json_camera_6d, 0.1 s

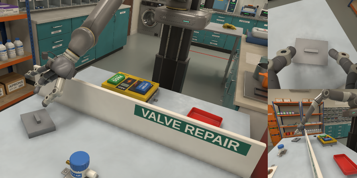R -358 22 834, -60 80 0, -62 -46 64, 77, tips 0 -51 176, 30 125 157, 0 49 178, -30 114 166. Base. Camera 1415, 11 -87 -48
{"arm": {"position": [-0.358, 0.022, 0.834], "rotation": [-0.505, -0.386, -0.772, -0.618, -0.463, 0.636], "gripper": 0.077, "thumb": [0.000, -0.051, 0.176], "index": [0.030, 0.125, 0.157], "middle": [0.000, 0.049, 0.178], "ring": [-0.030, 0.114, 0.166]}, "base": [0.000, 0.000, 0.000]}

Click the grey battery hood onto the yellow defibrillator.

{"arm": {"position": [-0.375, 0.051, 0.840], "rotation": [-0.538, -0.399, -0.743, -0.586, -0.457, 0.669], "gripper": 0.077, "thumb": [0.000, -0.051, 0.176], "index": [0.030, 0.124, 0.157], "middle": [0.000, 0.049, 0.178], "ring": [-0.030, 0.120, 0.161]}, "base": [0.000, 0.000, 0.000]}
